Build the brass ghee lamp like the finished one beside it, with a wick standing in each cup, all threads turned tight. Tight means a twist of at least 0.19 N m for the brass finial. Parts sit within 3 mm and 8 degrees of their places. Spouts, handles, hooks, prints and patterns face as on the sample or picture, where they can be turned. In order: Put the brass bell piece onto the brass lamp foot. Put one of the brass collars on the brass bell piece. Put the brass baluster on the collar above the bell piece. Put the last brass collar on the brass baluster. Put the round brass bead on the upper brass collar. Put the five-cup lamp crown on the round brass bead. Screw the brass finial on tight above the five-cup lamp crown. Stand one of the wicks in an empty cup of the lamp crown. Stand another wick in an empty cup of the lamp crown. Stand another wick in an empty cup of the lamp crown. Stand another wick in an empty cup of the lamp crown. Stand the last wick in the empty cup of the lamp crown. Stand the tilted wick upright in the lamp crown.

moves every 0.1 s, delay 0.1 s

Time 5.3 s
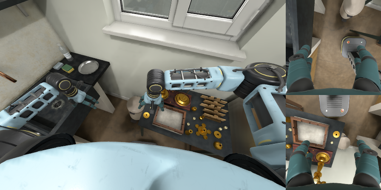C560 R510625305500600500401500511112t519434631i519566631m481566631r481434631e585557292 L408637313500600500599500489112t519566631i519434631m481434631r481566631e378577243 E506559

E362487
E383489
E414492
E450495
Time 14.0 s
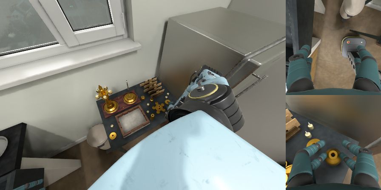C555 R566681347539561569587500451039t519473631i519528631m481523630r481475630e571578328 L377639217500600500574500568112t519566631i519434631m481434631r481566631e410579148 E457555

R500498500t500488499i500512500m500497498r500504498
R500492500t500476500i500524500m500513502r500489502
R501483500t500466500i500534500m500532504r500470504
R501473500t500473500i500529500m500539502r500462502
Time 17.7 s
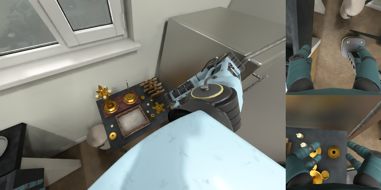C555 R566671346548583529551500414060t519463621i519539623m481538623r481463622e581563326 L377639217500600500574500568112t519566631i519434631m481434631r481566631e410579148 E457555

R501504501493530518500t500502499i500496499m500498501r500502501
R501504500495530519500t500508498i500488497m500489498r500511498
R502504500497530519500t500503499i500497499m500497499r500504499
R502505499499531519500t500505498i500493498m500492497r500508497
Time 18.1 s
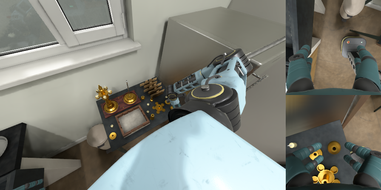C555 R565673346535594506516500401046t519469618i519531619m481532620r481469619e584559325 L377639217500600500574500568112t519566631i519434631m481434631r481566631e410579147 E457555

R502506499500531519500t500497500i500505499m500503498r500496499
R503506499502530518500r500495499
R502506499503527517500t500496500m500505499
R502506498504524514500
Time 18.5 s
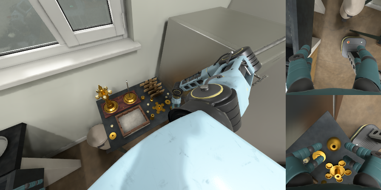C555 R565676346513599497478500402050t519467617i519533617m481532618r481468617e587555322 L377639217500600500574500568112t519566631i519434631m481434631r481566631e410579147 E457555

R502505498503518511500
R501504498502511507500
hold
R500501499501502501500
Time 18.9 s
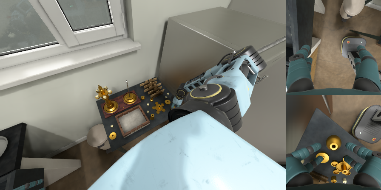C555 R565678346500600499458500409052t519466617i519534617m481534617r481466617e588554321 L377639217500600500574500568112t519566631i519434631m481434631r481566631e409579148 E457555

R500500499
hold
hold
R501503499
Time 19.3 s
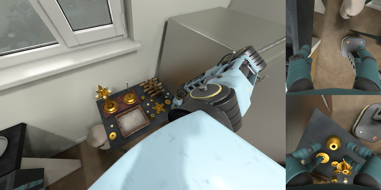C555 R565678345500600500457500410052t519466617i519534617m481534617r481466617e588554321 L377639217500600500574500568112t519566631i519434631m481434631r481566631e410579148 E457555

R501507499
R500515498
R499520498
R500523499
